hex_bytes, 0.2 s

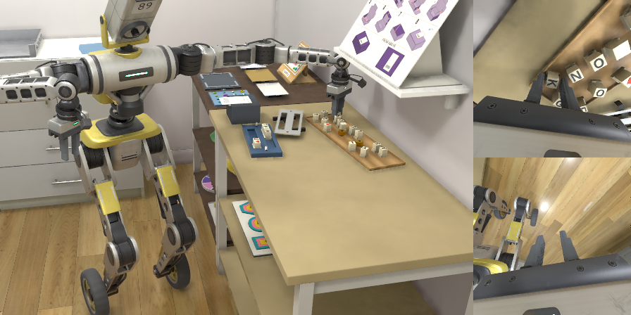R -473 689 1419, -11 99 7, -49 0 -87, 30. L 392 762 1946, 0 100 1, -65 0 -76, 30. Base. Camera 792, 0 44 90, 100 -1 0

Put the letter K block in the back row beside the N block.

800800800800800800BA78037FE804800800800E99800800800
